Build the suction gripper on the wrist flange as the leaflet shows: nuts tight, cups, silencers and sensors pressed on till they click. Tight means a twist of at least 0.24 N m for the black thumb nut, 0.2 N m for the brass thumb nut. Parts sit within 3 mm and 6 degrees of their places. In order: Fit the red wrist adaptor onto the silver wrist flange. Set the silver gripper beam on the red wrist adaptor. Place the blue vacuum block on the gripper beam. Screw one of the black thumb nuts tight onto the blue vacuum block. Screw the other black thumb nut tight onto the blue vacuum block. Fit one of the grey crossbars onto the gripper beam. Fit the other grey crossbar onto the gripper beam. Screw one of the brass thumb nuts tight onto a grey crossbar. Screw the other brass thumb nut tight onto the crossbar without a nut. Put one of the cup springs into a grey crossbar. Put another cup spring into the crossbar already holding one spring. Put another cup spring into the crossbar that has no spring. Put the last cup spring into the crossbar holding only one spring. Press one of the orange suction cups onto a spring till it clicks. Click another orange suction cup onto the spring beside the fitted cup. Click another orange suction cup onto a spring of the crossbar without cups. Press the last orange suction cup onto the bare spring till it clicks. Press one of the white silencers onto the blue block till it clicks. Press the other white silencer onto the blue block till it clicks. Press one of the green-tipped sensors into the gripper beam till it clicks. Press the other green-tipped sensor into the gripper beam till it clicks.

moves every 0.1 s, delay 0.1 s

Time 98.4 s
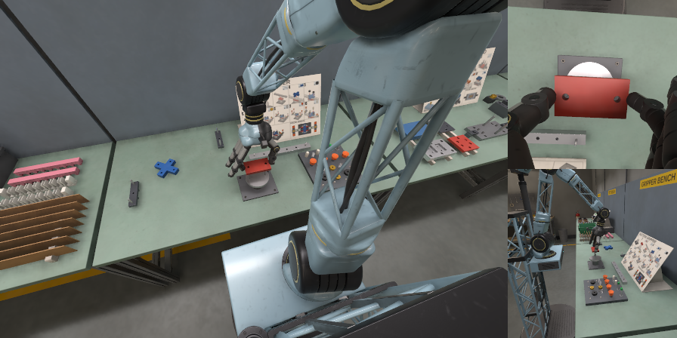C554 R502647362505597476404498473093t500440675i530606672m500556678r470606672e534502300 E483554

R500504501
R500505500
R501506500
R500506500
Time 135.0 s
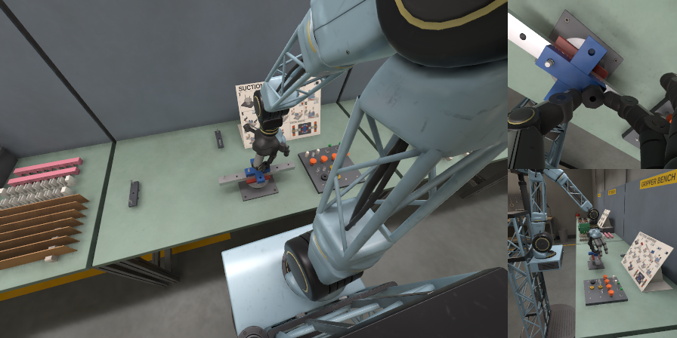C554 R511650363501600502564498577024t500475675i530594676m500523677r470595676e535499283 E483554

R500502519t500501500m500501500
R493501524t500502499m500503500
R483501507t500505498m500503500
R479501482t500505498m500503500
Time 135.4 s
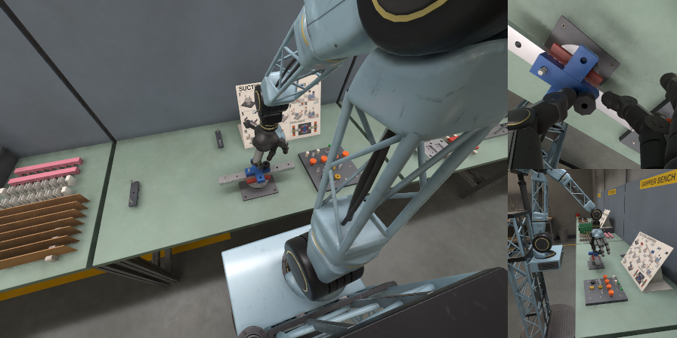C554 R511650369500600500564500577032t500467677i530594676m500523677r470595676e534500289 E483554

R494499476t500501499i500509496r500509496
R514499485t500499500i500516491m500502500r500517491
R522501484i500516491m500498500r500517490
R519500477i500512493m500495499r500511493
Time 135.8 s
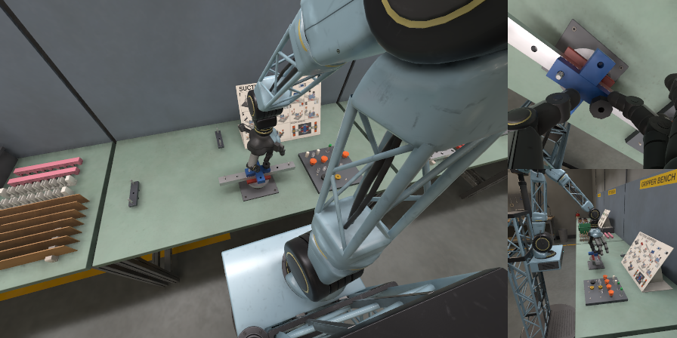C554 R508650363500600501563499577036t500472675i530602673m500531678r470603673e535499284 E483554

R520500496m500493499r500505496
R523500520m500492498
R507501525i500504497m500497499r500504497
R485500514i500507495m500501500r500507494
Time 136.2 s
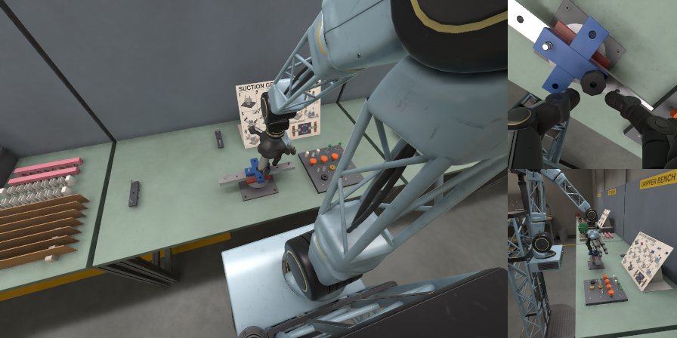C554 R517650362499600501564500577031t500471675i530614666m500526678r470613666e537499282 E483554

R478499518r500506495
R482501523t500505500r500504497
R481500505t500507499
R478500481t500509499
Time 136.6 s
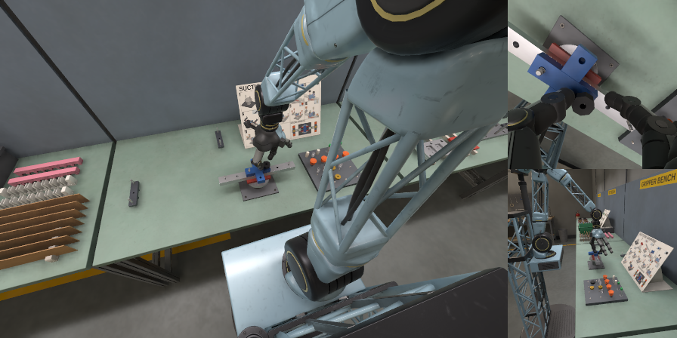C554 R511650369500600500564500577038t500465677i530621661m500527678r470620660e534500289 E483554

R493499476t500504499i500501499r500501499
R514500486t500500499i500502498r500502498
R523501484t500498500i500503498m500498500
R519500477m500495499
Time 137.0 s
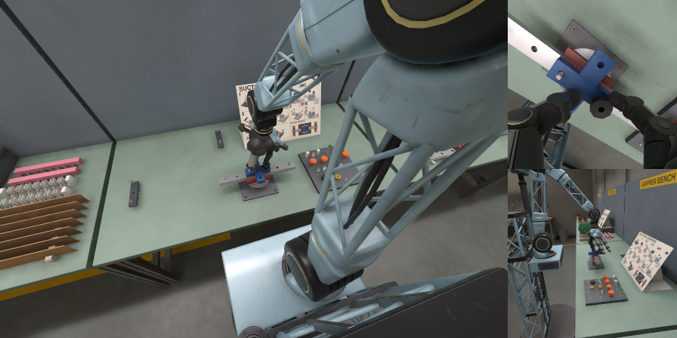C554 R508650363500600501563499577035t500472676i530621660m500531678r470621659e535499284 E483554

R520499495m500494499r500501499
R523500520m500492498
R506501525m500497500
R485501514i500501499m500500501r500501499
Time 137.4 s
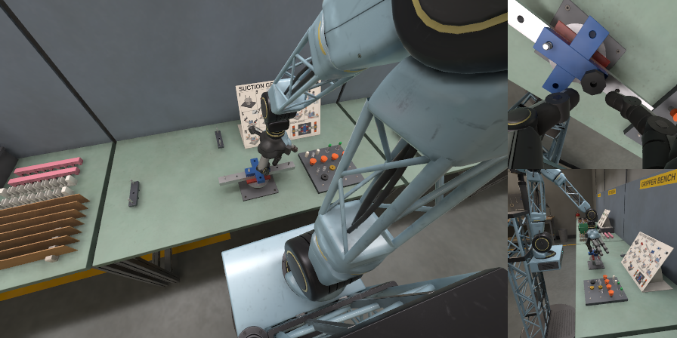C554 R517650362499600501564500577033t500471676i530624658m500527678r470623658e537499282 E483554

R478499518
R483500523t500505499m500501500
R481500505t500507499
R478500480t500509498
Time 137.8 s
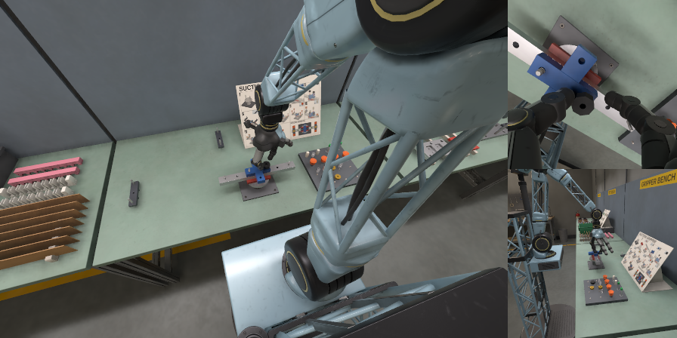C554 R511650369500600500564500577038t500465677i530624657m500527679r470624657e533500289 E483554

R493499476t500504499
R514499486t500501500
R522501484t500499500
R518500478m500495499
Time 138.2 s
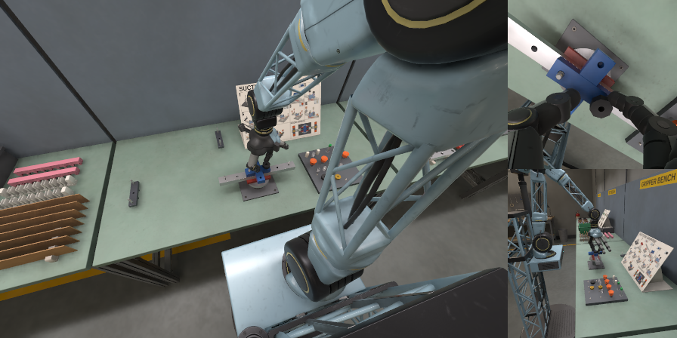C554 R508650363500600501563499577036t500472675i530624657m500531679r470624657e535499284 E483554

R520500495m500494498
R524500520t500499500m500492498
R507501524m500496499r500501500
R485500514m500500501
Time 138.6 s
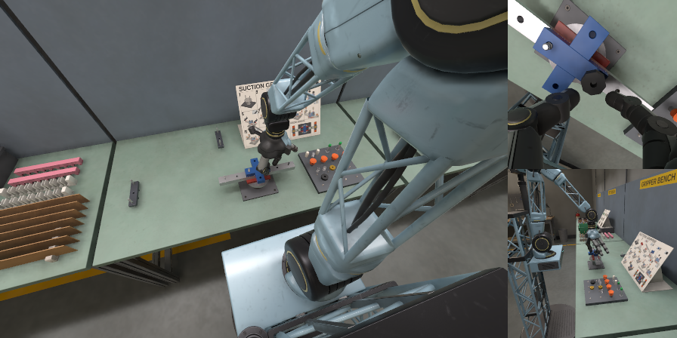C554 R517650362499600501564500577032t500471676i530625657m500527678r470624657e537499282 E483554

R478499518
R482501524t500505499
R480501505t500507499
R478500480t500509499
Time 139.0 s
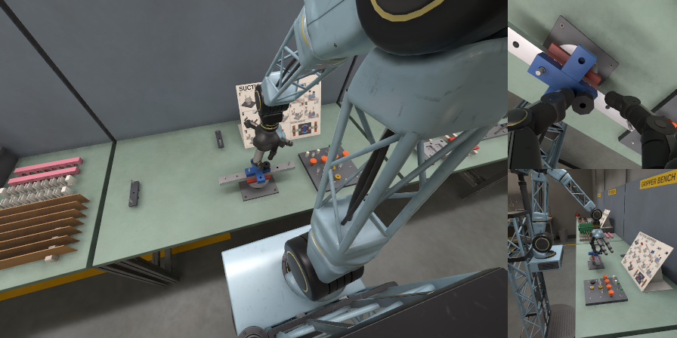C554 R511650369500600500564500577039t500465677i530625657m500527678r470625657e533500289 E483554

R494499475t500504500
R515499486t500501500
R522501484t500499500
R518500478t500498500m500495498
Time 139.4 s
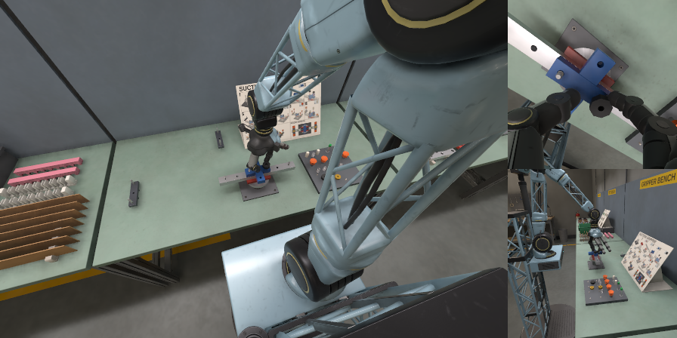C554 R508650363500600501563499577036t500472676i530625657m500531679r470625657e535499284 E483554

R520500495m500494498
R523500520t500499500m500492498
R506501525m500497499
R485500514m500501500
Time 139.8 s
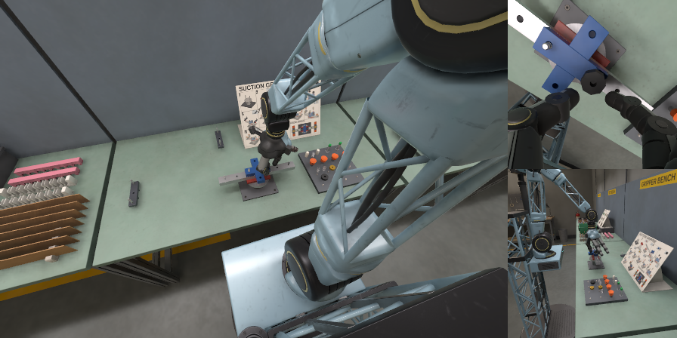C554 R517650362499600501564500577033t500471676i530625657m500526678r470625657e537499282 E483554

R478499517t500504499
R483501523t500506499
R480500505t500507499
R478500481t500509498
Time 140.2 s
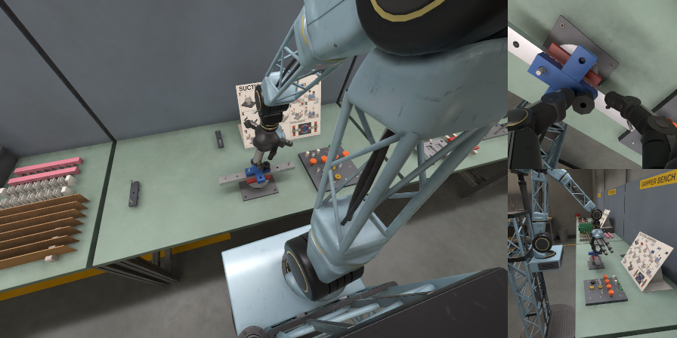C554 R511650369500600500564500577039t500465677i530625657m500527678r470625657e533500289 E483554

R494499475t500504499
R515500486t500500499
R522501484t500498501
R518500478m500495499
